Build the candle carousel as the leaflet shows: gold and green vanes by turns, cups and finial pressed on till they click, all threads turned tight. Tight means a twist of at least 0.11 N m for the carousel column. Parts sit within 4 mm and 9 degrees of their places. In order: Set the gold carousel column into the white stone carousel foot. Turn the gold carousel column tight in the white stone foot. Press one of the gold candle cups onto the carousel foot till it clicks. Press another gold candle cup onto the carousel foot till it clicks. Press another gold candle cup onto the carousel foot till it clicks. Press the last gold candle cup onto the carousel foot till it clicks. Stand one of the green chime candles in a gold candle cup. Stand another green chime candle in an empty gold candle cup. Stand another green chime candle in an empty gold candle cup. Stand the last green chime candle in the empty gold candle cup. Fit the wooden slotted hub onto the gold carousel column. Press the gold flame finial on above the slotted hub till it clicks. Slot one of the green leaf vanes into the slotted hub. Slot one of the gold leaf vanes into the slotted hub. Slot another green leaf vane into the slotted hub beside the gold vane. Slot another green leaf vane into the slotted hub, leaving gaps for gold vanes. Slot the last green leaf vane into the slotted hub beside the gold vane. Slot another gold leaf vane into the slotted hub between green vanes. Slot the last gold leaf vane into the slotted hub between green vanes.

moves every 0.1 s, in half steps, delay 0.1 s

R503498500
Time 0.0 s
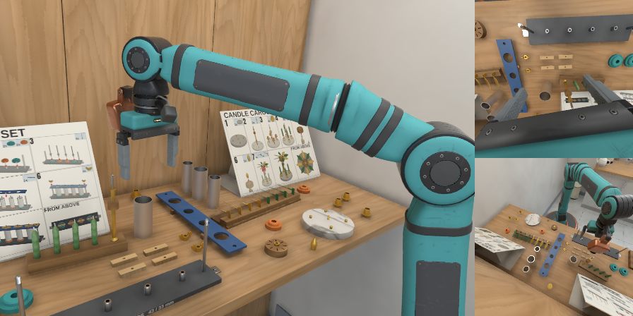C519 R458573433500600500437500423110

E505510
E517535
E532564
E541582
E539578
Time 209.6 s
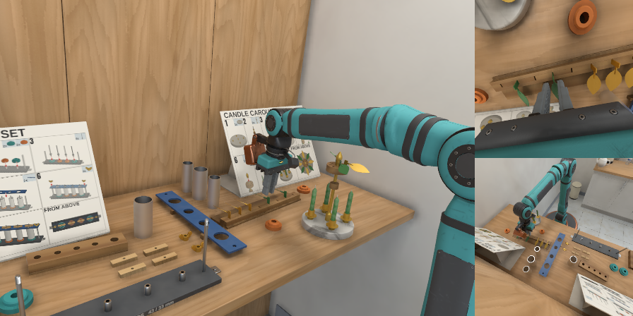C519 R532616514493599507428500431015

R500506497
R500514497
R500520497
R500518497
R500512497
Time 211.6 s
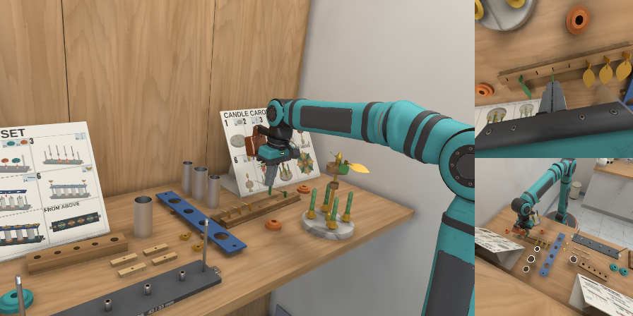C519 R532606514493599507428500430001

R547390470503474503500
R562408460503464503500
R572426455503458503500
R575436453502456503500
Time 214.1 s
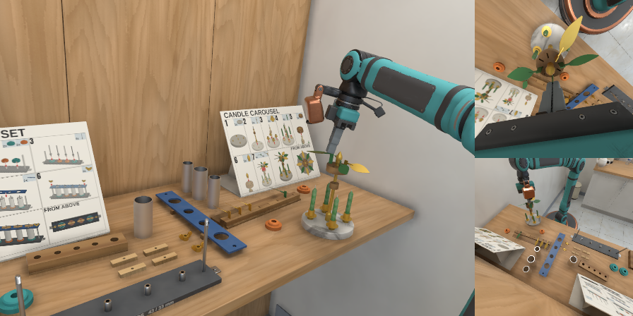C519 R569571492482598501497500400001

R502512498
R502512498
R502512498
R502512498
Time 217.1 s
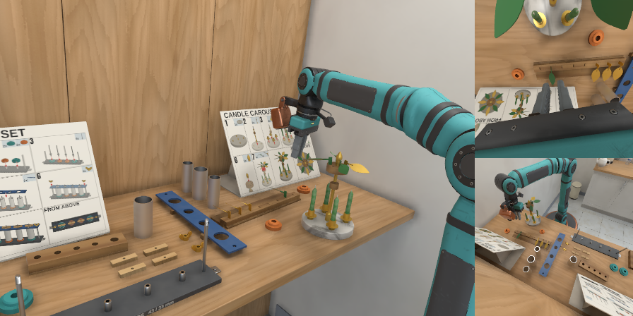C519 R551588523491599507437499422016

R482616531502520499500
R489614518501514499500
R494594506
R497568500
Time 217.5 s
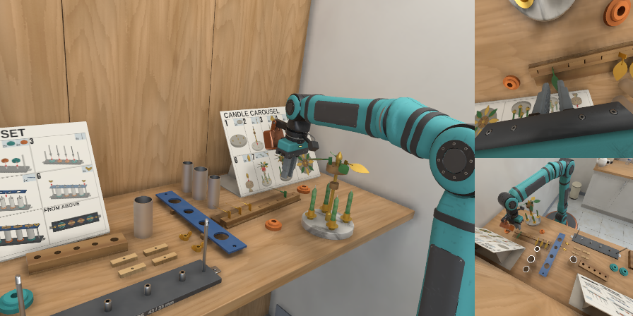C519 R548608529493599507428500431016

R500536497
hold
hold
R500498497
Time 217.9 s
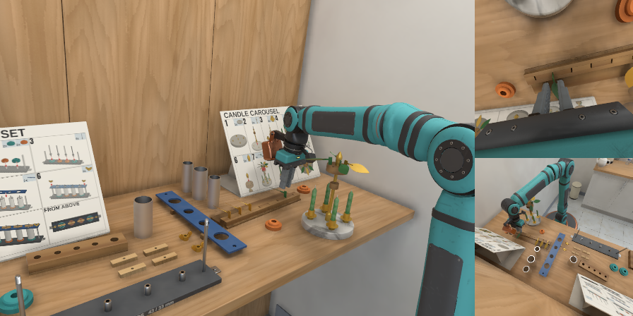C519 R547615529493599507428500431016

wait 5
R500504497
R500512497
R500518497
R500518497
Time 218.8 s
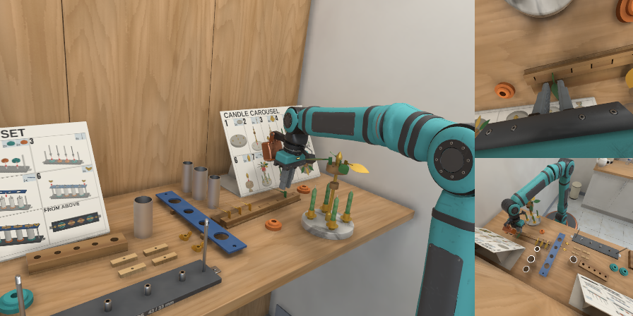C519 R547616529493599507428500431016

R500512497
hold
hold
R500498497500498500484
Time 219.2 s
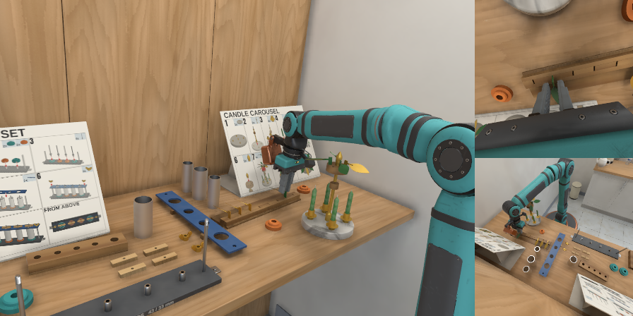C519 R547619529493599507428500431016

hold
hold
hold
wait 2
R499478499
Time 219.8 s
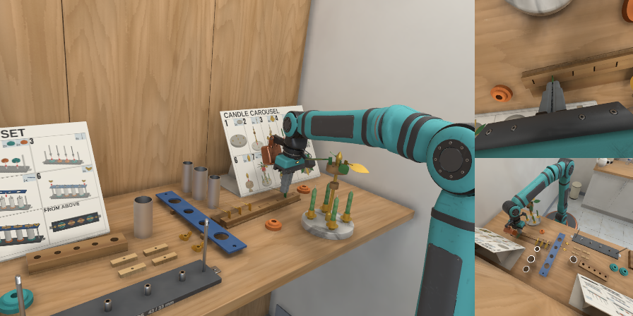C519 R547619529493599507428500430001

R500454500
R500416500
R503390497500502500500
R506370491500510500500
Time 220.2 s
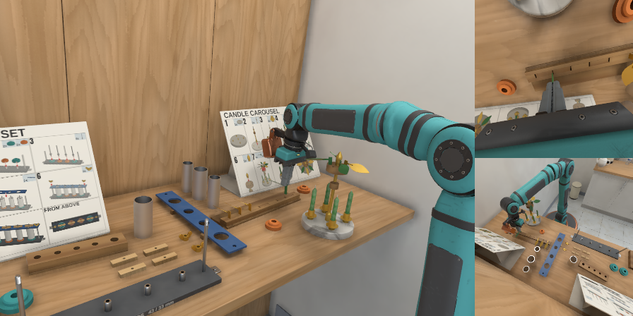C519 R547611529493599507428500430001

R511366486500520500500
R522372474501544501500
R535384464501566501500
R544404453502582501500
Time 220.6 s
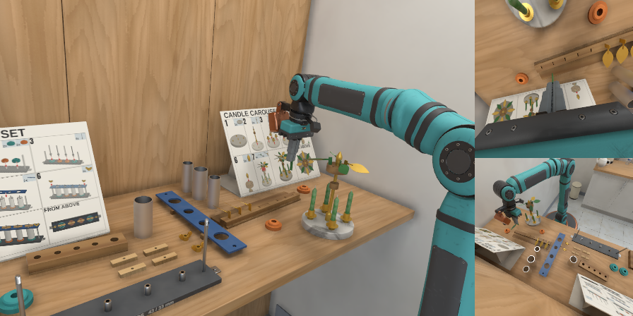C519 R550589526494599509418500443001

R547422449502590501500
R549438450503592499500
R548442449504592499500
R550444448504592499500
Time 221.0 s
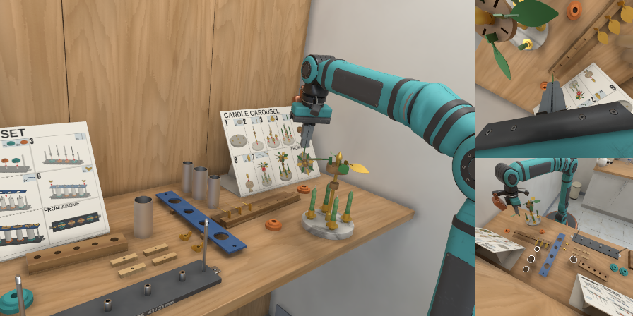C519 R558575518499599512400500493001

R550444448504592500500
R551444446502592500500
R549446446501592498500
R550444445501592497500
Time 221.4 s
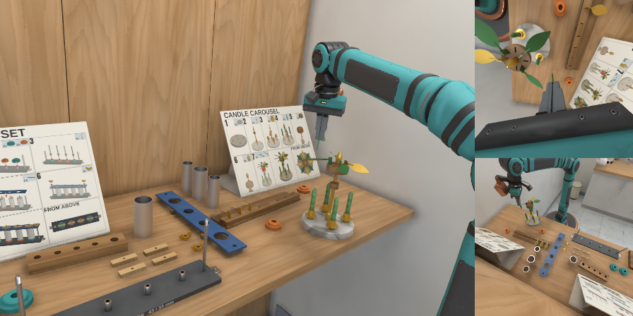C519 R566566510506599513412499547001

R549446446501592497500
R550450445500592497500
R550458445501592496500
R550478444501592496500
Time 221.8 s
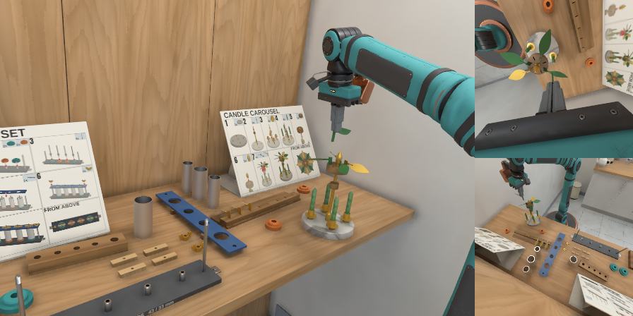C519 R575557500513599508450499587001

R546504447500588496500
R537544457499570497500
R523574472498548498500
R511582485
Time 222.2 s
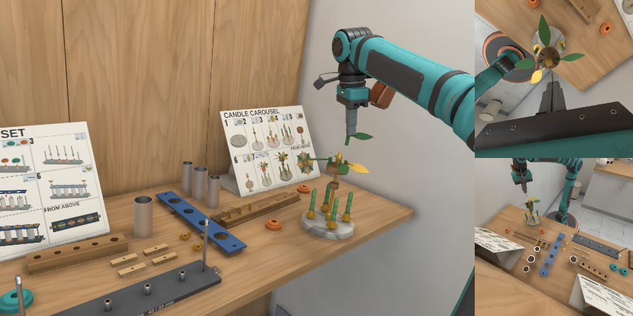C519 R582559492517599501497500600001

R504568494
R502538496500502500500
hold
hold
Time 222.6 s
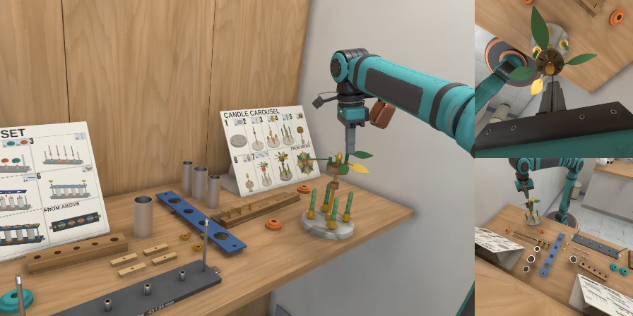C519 R583570491517598499504500600001

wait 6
R502502498
R502506498
R502510498
R500512498
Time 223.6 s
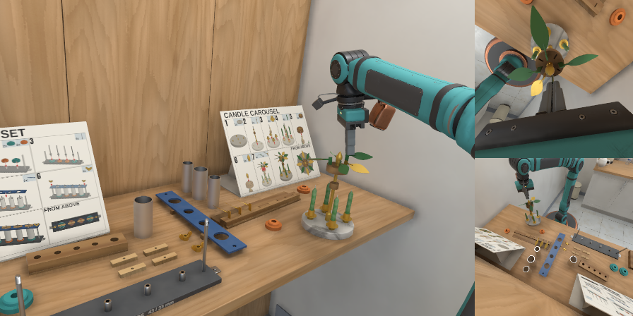C519 R583571491517598499504500600001

R500512498
R500510498500498500500
R502510498
R502510498
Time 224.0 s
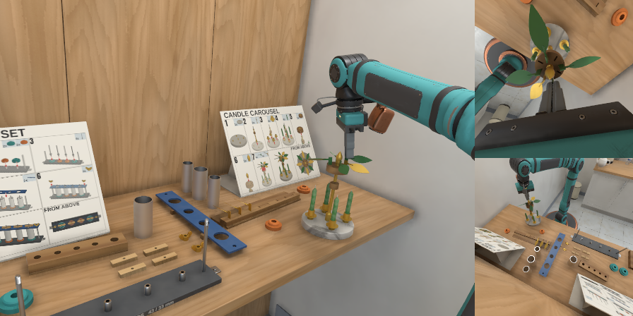C519 R583574491517598499503500600001

R502510498
R500508498
hold
hold
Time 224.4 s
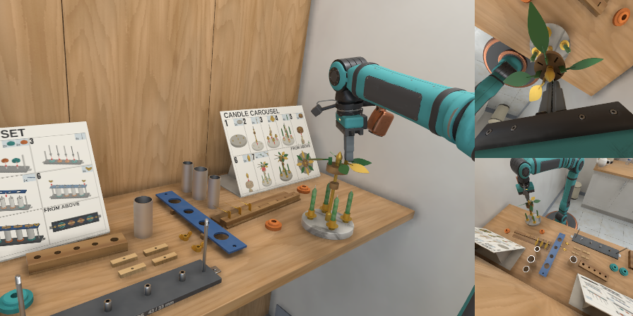C519 R583576491518598499503500600001

R502498498
hold
hold
hold
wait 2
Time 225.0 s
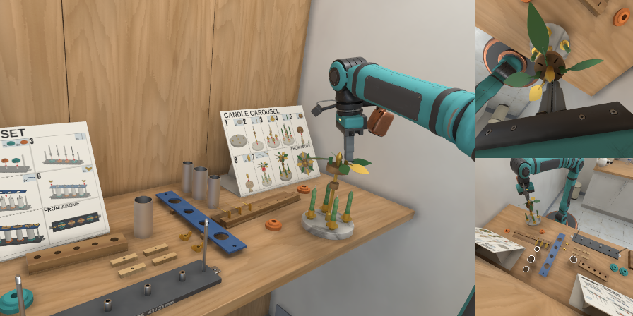C519 R583576491517598499503500600001

R500498498500500500510
R500498498500500500506
hold
hold
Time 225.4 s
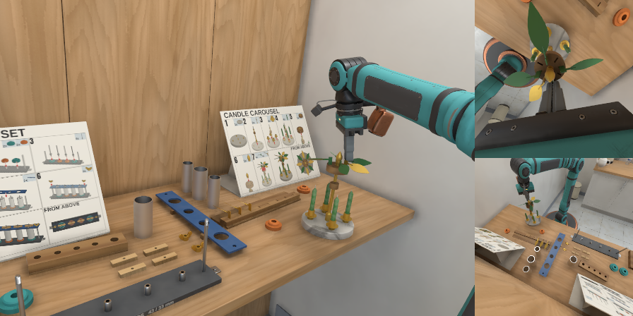C519 R583576491517598499503501600001

hold
hold
hold
hold
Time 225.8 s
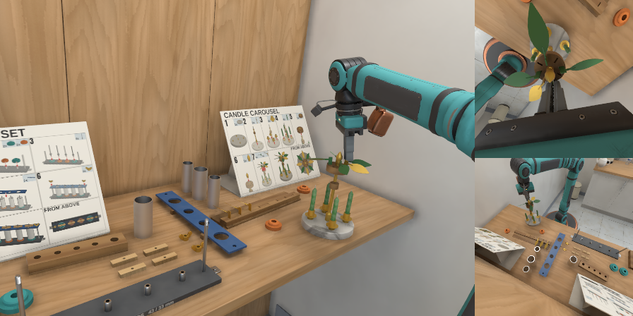C519 R583576491518598499503501600003

hold
hold
hold
hold
